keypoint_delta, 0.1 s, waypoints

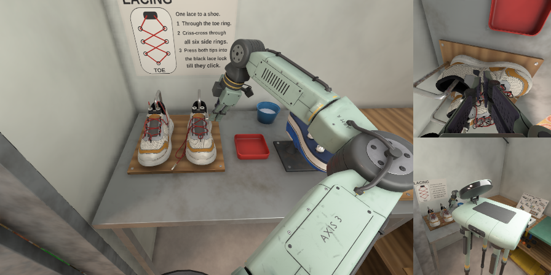R 31 382 554, -31 93 19, 14 25 -96, 5. Base. Head -17 41. Camera 522, 0 66 75, 100 0 0

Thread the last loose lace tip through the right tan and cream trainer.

R462491474597515489575510500 B500500500 E502500
